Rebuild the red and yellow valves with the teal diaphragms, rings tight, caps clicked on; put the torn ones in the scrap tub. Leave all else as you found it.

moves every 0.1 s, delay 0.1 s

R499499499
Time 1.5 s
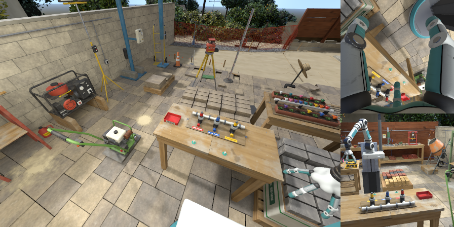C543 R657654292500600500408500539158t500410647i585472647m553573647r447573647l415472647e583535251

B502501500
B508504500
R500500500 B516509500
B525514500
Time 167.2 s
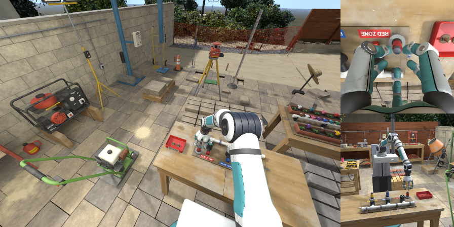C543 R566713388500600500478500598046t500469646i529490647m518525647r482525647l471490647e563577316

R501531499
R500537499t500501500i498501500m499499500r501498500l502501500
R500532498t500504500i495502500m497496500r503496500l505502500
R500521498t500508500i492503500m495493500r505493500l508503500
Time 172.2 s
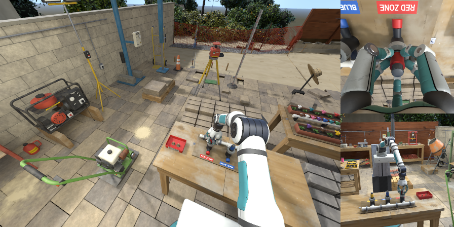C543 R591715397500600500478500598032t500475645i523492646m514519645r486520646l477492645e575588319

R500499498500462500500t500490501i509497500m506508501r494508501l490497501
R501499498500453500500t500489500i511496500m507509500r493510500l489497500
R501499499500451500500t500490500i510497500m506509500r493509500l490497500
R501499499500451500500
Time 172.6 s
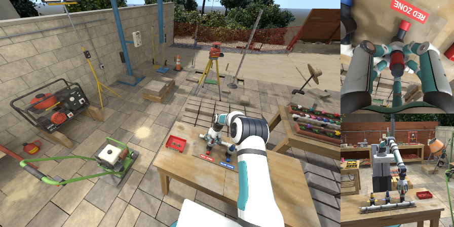C543 R590715397500600500437500577052t500465647i532490646m520527647r481527647l468489646e575588319

R500499498500451500500
R500499498500451500500
R500498499501452500500
R500498499501452500500
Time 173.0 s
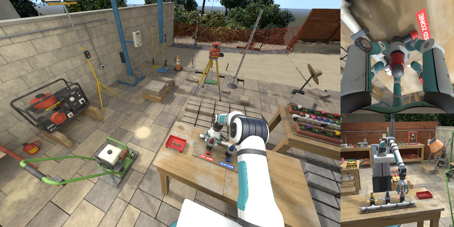C543 R590715397500600499401500515066t500459646i539488647m524533646r476533647l461487646e575588319

R501499498500451500500
R501499499500451500500
R501500499500453500500
R500504499500463500500
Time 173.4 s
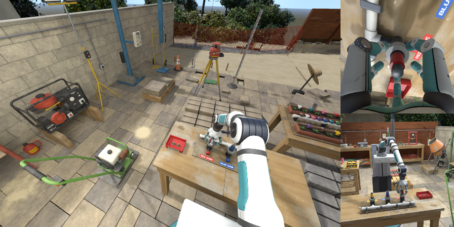C543 R591715397500600500416500446066t500459646i539488647m524533646r476533647l461487646e575588319

R500510498500474500500
R501515498500480500500
R501517498500482500500t500501500i498500500m499499500r501499500l501500500
R501511499501489500500t500505500i495501500m497496500r503496500l504501500
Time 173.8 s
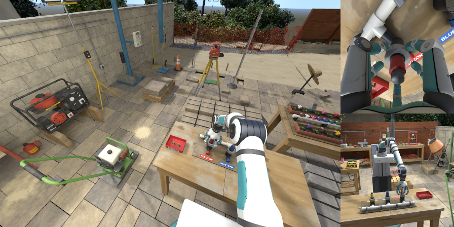C543 R591719397500600499448500415066t500459646i539488647m524533646r476533647l461487646e575591320

R500504499501496500500
Rt500505500i495502500m497496500r503496500l504501500
R500499498500502500500t500504500m498497500r503497500l504502500
R501499499500510500500t500509497i486505495m491488495r509488495l513504495
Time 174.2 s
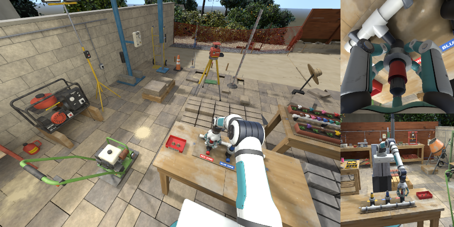C543 R590722397500600500457500410057t500464646i534489647m522530647r478530647l465488646e575593320

R501499499500521500500t500520491i472509485m482476485r518476485l528509486
R501500499500535500500t500523488i467511481m479472481r520471481l532510482
R501499499500547500500t500520490i471510484m481476484r518475484l528509485
R500499499501552500500m481476484r518475484
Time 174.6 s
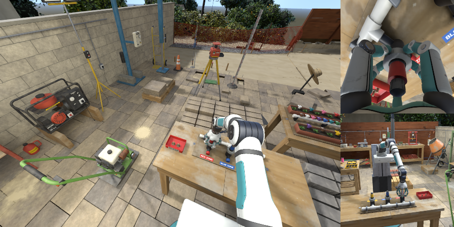C543 R591722397500600499432500427051t500468645i531489646m521527646r480528646l468490645e575593321

R500500499501554500500t500521490i470511482m479474482r520473482l529509484
R500500499500554500500t500521489i469511481r520472481l530509483
R500499499500554500500t500522489i468511481m479473481
R500499499500554500500m478473481r521472481l531510483
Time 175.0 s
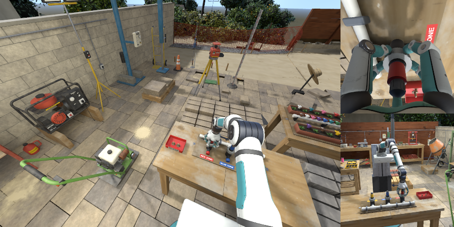C543 R591723397500600500400500497051t500468645i531489645m521527646r480528646l469490645e576594321

R501499500500554500500t500523488i467512480m478472480r521472480l531510482
R501499500501553500500
R501499500501553500500
R501499500500554500500
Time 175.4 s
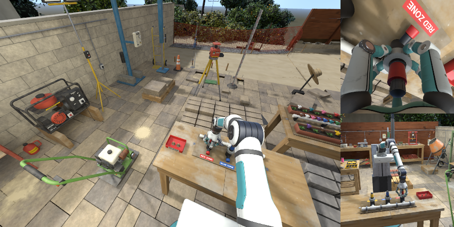C543 R591723397500600500428500569051t500468645i531489645m521527645r480527645l469490645e576594321

R501499500500554500500
R501499500501554500500
R501499500501554500500m477473480r521471480l532511481
R501499500500554500500
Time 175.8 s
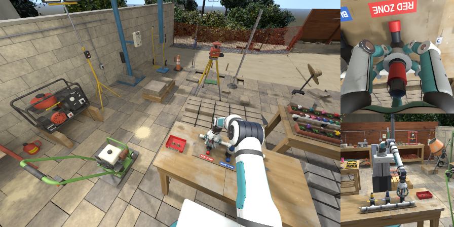C543 R591723397500600500499500600051t500467645i531489645m521527645r480527645l469490645e576594321

R501499500500553500500
R501499500501553500500
R502499500501554500500
R502499500500554500500
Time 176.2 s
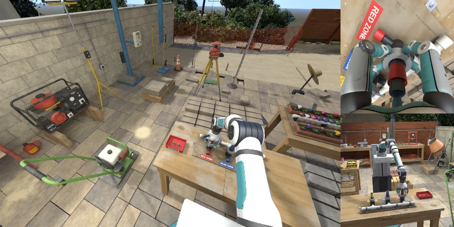C543 R590723397500600500571500571051t500467645i531489645m520527645r480527645l468489645e576594321

R502499499500554500500
R502499499500554500500r523472480
R502499499500553500500
R501499499500553499500
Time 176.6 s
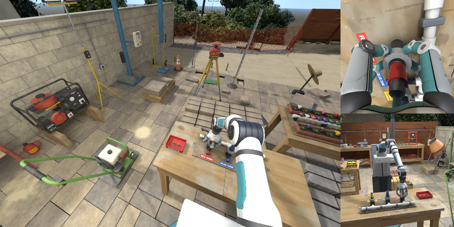C543 R590723397499600500600501498051t500467645i531489645m520527645r479527645l468489645e576594321

R501499499500554499500
R501499499500554500500
R502499499500554500500
R501499499500553500500t500521489i470511482m479475482r521474482l530510483
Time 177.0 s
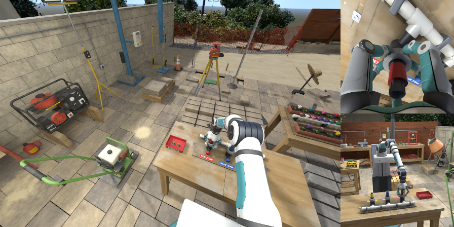C543 R590723397500600500569500427051t500468645i531490645m520527645r480527645l468490645e576594321

R501499498500545500500t500510496i485505494m490488494r510487494l515505494
R501499498500533500500t500499500i500500501m500499500r500499500l500500501
R501499498500518500500i501500500m501500500r500501500l499500500
R501500499500507500500
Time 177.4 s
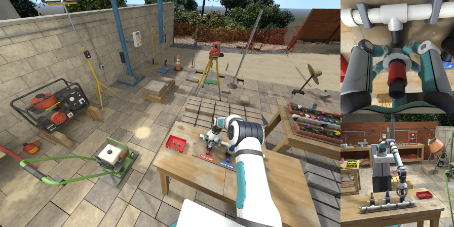C543 R591723397500600500510500401053t500467645i532489646m521528646r479528646l467489646e576594321

R501500499t500500499i500500499m500500499r500500499l500500499
Rt500499500i501500500m500501500r499500500l500499500
Rt500494500i507498500m503505500r497504500l495498500
Rt500490501i509498500m504507500r496506500l492497500
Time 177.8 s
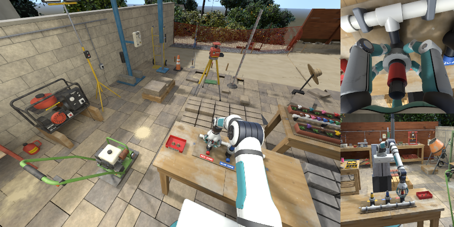C543 R591723397500600500504500400057t500465645i533489646m522529646r478530646l465489646e576594321

R500499498t500493501i507498500m504506500
Ri504499501m502503501l496499501
R500498499500493500500t500499501r500501501
R500498499500483500500
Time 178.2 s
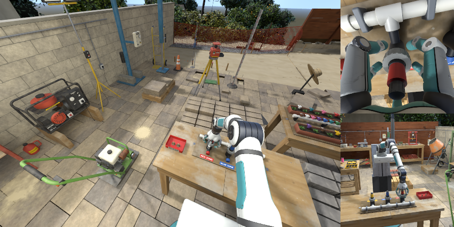C543 R591723397500600500505500400072t500457646i541486646m526536646r474536646l458486646e576594321

R500499499501469500500
R501499498501456500500
R501499498500449500500
R501498499500447500500
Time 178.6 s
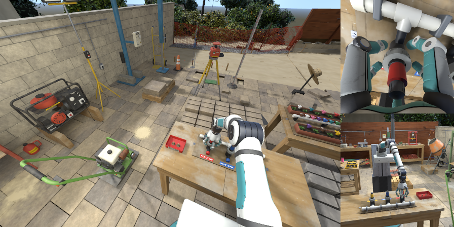C543 R591723397500600500554500416072t500456647i542486647m526536647r474536647l458487647e576594321

R500498499500446500500
R500499499500446500500
R500499498500446500500
R501499498500447500500
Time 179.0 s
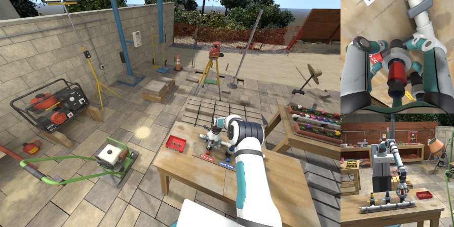C543 R590723397500600500598500480072t500456647i542486647m526536647r474536647l458487647e576594321

R501498499500447500500
R501498499500446500500
R500499499500446500500
R500499498500447500500
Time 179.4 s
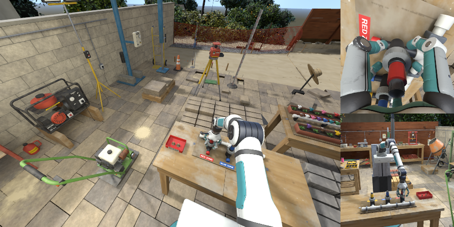C543 R591723397500600500582500557072t500456647i542486647m526536647r474536647l458487647e576594321

R500499499500447500500
R501498499500446501500
R501498499500446500500
R501499498500447500500
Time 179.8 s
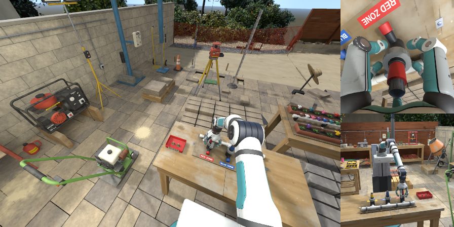C543 R591723397500600500517500599072t500456647i542486647m526536647r474536647l458487647e576594321

R500499498500447500500
R500499499500446500500
R500498499500446500500
R501498498500447500500
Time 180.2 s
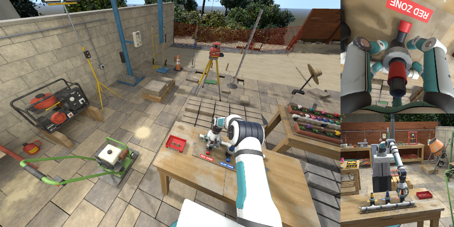C543 R591723397500600500441500581072t500456647i542486647m526536647r474536647l458487647e576594321

R501499498500447500500
R501499499500446500500
R500499499500446500500t500501500r500499500
R500498499500447500500t500504500i496501500m498497500r502496500l504501500
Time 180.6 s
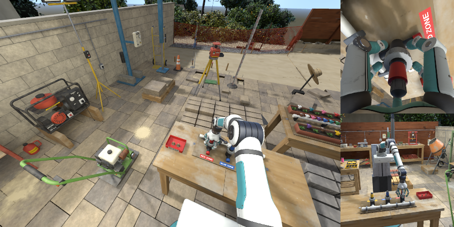C543 R591723397500600499401500515072t500456647i542486647m526536647r474536647l458487647e576594321

R500498498500447500500t500505500i493502500m496494500r503495500l507502500
R500498498500446500500t500505500i495502500m494492500r503496500l510503500
R501499498500446500500t500505500i495502500m497496500r504496500l505501500
R501499499501452500500t500505500i495502500m497496500r503496500l504501500
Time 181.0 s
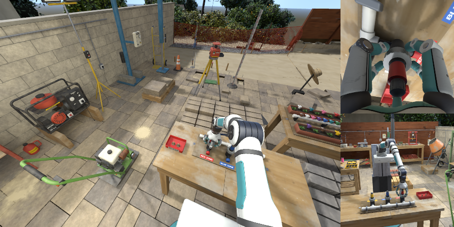C543 R590723397501600499420500439060t500462647i536488647m522530647r477531647l465489647e575593321

R501499499501464501500t500510496i487504495m492489495r508488495l512504495
R501499499500482500500t500521490i471509485m482475485r518475485l529510485
R501499499500504500500t500518491i474508486m484477486r517477486l527510486
R500498499500524500500t500520490i472509484m482474483r519474483l530511483
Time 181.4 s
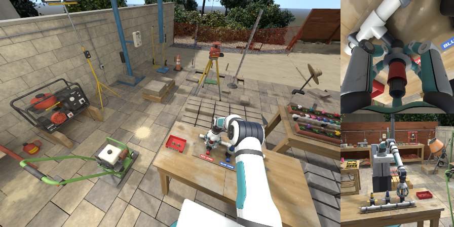C543 R591723397500600500452500412052t500467645i531490645m520528646r480528646l468489646e576593321

R501498499500540500500t500523489i468511481m479471480r521471480l533511480
R501498499500550500500t500524487i466511479m477470478r522469478l535512478
R501498499500553500500t500524487l535512478
R501497499500554500500r521469478
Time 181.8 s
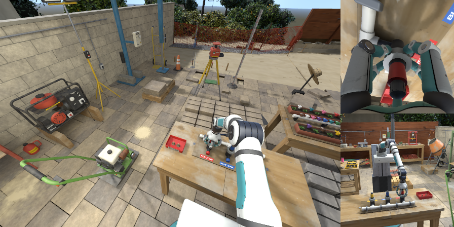C543 R591723397500600499410500456051t500468645i531490645m520527646r481528646l469489645e576594321

R500497499500554500500t500525487i465512478m476469477r521468477l536512478
R500497499501554500500m476469476r522467476l536512477
R500497499500554499500
R500497499500553500500
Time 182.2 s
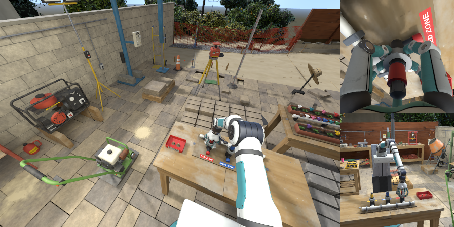C543 R590723397500600500406500534051t500468645i531490645m520527646r481528646l469489645e576594321

R501497500500553500500
R501497500500554500500
R501497500500554500500
R501497500501554500500
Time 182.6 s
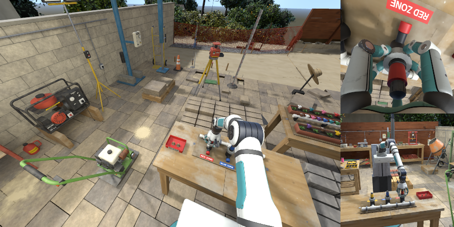C543 R591723397500600499458500591051t500467645i531490645m520527645r481528646l469489645e576594321

R501497500501554500500
R501497500500554500500
R501497500500554500500
R501497500500553500500
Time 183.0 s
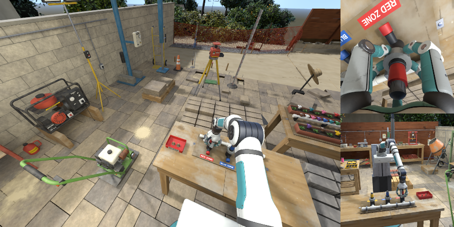C543 R590723397500600500537500593051t500467645i531490645m520527645r481528646l469489645e576594321

R501497500500553500500i465513477m475470476r521467476
R501497500500554500500
R501497499501554500500
R502497499501554500500t500526486m476469476l537514476
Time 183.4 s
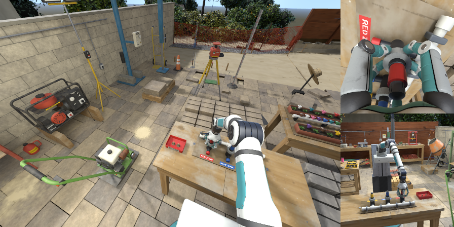C543 R590724397500600500592500539051t500467645i531490645m519527645r480527646l469489645e576594321

R502497499500554500500
R502497499500554500500i464512477
R501497499500553500500
R501497499500553500500r523467475
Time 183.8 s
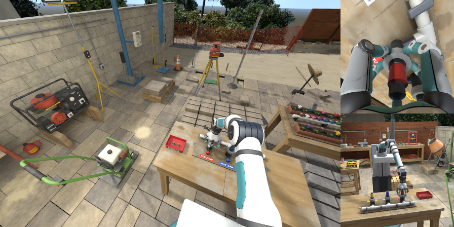C543 R591724397500600500592500461051t500467645i531490645m519527645r480527646l469489645e576594321

R501497499500554500500
R501497499500554500500
R501497499500551500500t500519491i474509486m482476485r517475485l528511485
R501497499500540500500t500506498i492503497m494492497r505492497l509503497
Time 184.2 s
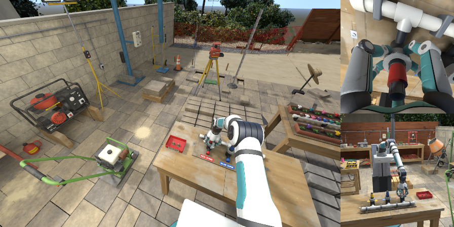C543 R590724397500600500537500407051t500468645i531490645m519527645r480528646l468489645e576594321

R501497499500527499500t500499500i500500501m500500501r500499500l500499500
R501498498500514499500i501500500m500500499r500500499
Rt500499499m500500499r500500499l500500499
Ri500500499m500500499
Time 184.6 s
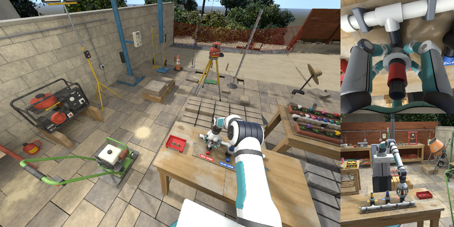C543 R591723397501600500504500400055t500465645i533490646m520529646r478530646l466488646e576594321

Rt500497500i502499500m502502500r499501500l498499500
Rt500492501i508497500m505506500r496505500l494498500
Ri508497501r496507501l492498501
Rm503504501r497505501l494499501
R500499499501498500500t500498501m502502501
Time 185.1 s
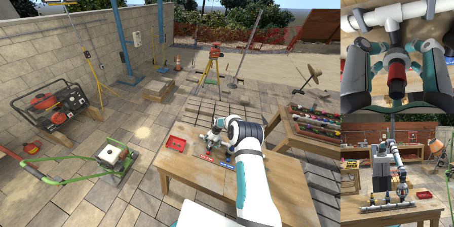C543 R591723397501600500504500400067t500459646i539487646m524534646r475534646l461487646e576594321

R500499499501489500500
R500499498500478500500
R500499498500464500500i501500500
R501498499500452500500
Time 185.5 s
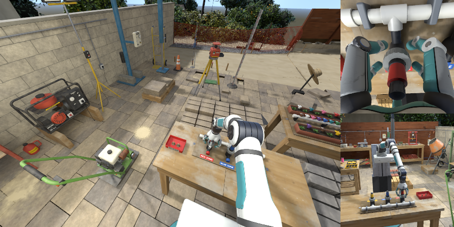C543 R591723397501600500520500402072t500457647i541487646m526535647r474536647l458486647e575594321

R501498499500447500500
R501499499500447500500
R500499498500447500500t500499500
R500499498500446500500
